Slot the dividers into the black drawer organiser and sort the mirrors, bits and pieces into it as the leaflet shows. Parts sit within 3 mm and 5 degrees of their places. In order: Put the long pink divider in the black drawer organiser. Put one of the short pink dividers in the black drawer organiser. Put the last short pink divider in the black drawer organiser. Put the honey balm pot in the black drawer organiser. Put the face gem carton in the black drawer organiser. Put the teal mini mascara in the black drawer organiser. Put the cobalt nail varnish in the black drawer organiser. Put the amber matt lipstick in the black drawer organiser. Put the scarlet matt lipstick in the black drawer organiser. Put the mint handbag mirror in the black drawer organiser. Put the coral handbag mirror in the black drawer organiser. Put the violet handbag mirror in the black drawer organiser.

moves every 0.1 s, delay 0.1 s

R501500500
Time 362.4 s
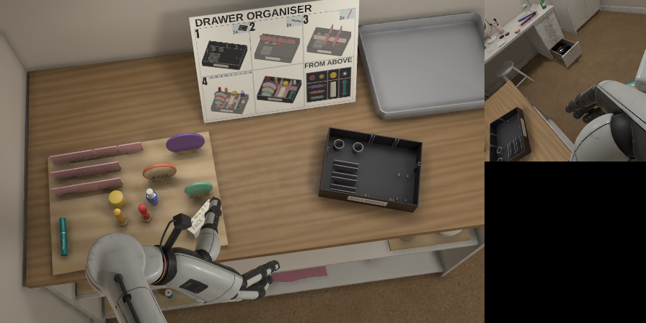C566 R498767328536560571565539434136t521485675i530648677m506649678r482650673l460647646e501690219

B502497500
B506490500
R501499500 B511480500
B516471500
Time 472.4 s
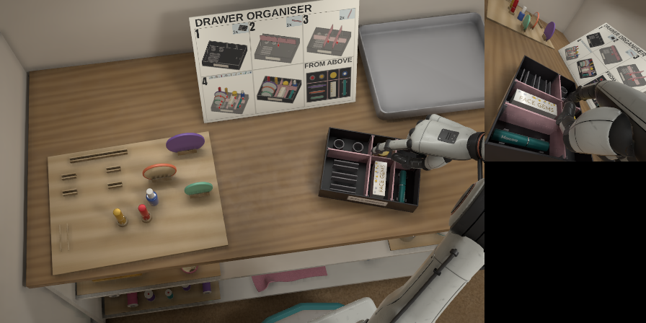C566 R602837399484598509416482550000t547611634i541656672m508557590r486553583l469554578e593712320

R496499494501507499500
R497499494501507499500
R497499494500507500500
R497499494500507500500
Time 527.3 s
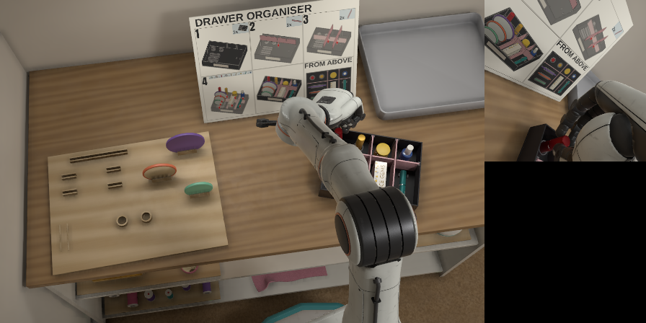C566 R557827414533593487537499593009t523555673i531587676m505583674r486557594l470556585e546699312

R506502497502500507500
R504503498502501505500
R503504498
R502505498501500502500
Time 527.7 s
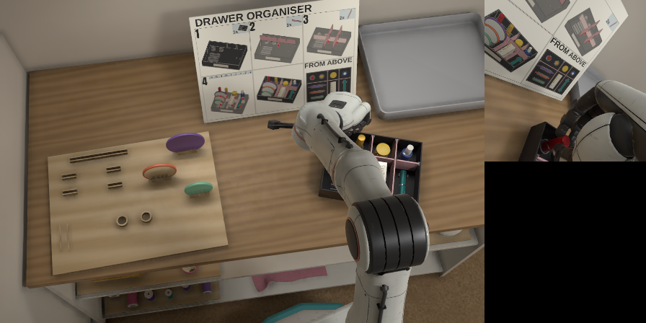C566 R558828413524597491537500593009t523555673i531587676m505583674r486557594l470556585e549697310

hold
R501501499
hold
R500499499
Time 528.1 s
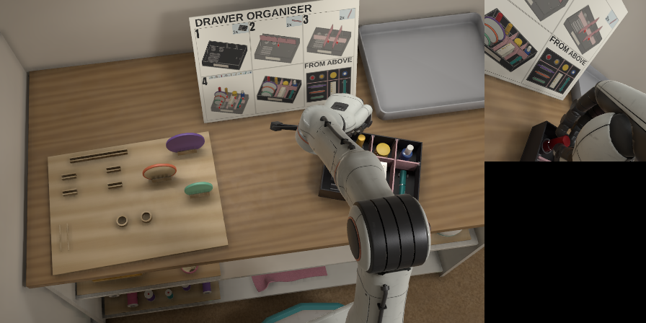C566 R559829413523597492537499593009t523555673i531587676m505583674r486557594l470556585e550697310

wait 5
Rt500503499i500499499m500501499
Rt500502501i500502500m501503500
Ri499502500
Rt499502501i499502500m501503500
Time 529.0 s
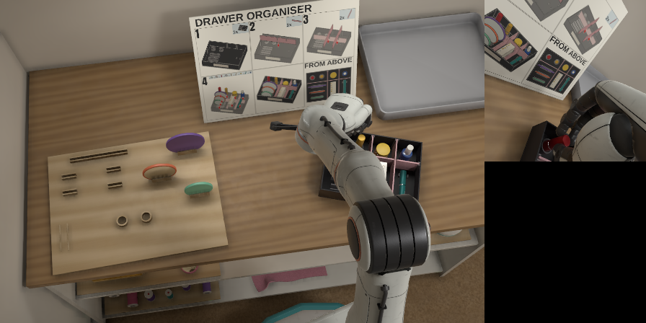C566 R559829413523597491537500593011t523555674i531589676m506586674r486557594l470556585e550697310

Rt499501501i499502500
Rt498499502i500502500m499502500
Rt498496502i501502500m499502500
Rt498494501i501501500m499502500
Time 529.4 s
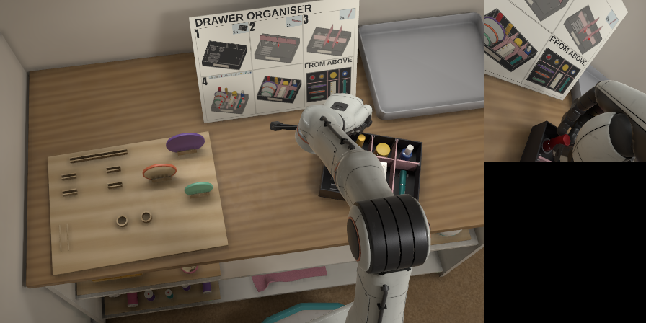C566 R559829413523597491537500593015t521554677i530592676m505589674r486557594l470556585e550697310

Rt499496500m500503500
Ri499498500m500501501
Rm500498501
Ri499498500
